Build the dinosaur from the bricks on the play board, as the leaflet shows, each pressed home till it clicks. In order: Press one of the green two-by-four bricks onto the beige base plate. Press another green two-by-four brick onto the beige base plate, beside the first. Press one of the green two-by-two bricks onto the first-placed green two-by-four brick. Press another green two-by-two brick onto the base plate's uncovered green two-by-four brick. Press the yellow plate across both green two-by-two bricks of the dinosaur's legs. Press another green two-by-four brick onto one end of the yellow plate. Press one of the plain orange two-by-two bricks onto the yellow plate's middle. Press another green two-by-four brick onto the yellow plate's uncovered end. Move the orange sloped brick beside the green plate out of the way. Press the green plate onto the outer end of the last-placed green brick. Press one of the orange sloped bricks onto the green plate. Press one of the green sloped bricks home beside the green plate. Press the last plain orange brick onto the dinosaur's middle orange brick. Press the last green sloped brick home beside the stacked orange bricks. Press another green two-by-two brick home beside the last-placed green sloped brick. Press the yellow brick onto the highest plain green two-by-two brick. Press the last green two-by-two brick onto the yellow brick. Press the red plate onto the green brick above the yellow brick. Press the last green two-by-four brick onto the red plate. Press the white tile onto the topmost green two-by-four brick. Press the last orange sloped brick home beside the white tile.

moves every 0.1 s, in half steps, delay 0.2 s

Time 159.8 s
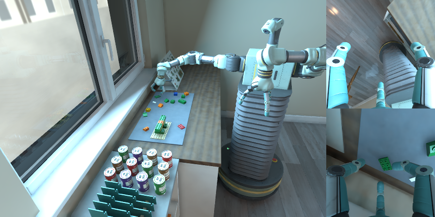C531 R482689649481595524461515409062t500453646i531518637m469517637e559622658 L612625463501600500411500545142t500582647i571459647m429459647e682574467

Rt500507498i496497498m504498498
Rt500498502i500500499m500499500
Rt500500499i501500500m499500500
Rt500502497i499499499m501499499
Rt500505498i494496497m506497497
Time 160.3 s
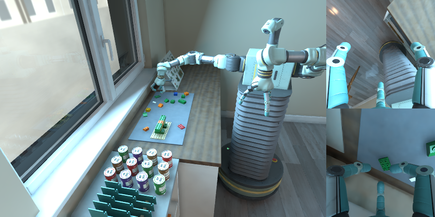C531 R482689649481595524461515409047t500467637i526515632m474515632e559622658 L612625463501600500411500545142t500582647i571459647m429459647e682574467

Rt500501498i501501500m499501500
hold
hold
hold
Ri500500501
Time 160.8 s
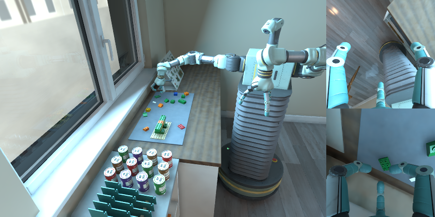C531 R482689649481595524461515409045t500469633i526515631m474515632e559622658 L612625463501600500411500545142t500582647i571459647m429459647e682574467

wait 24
R503488500
R503472500
R504444501500502500500
R504408501497504500500
R506380502493516499500e497458500
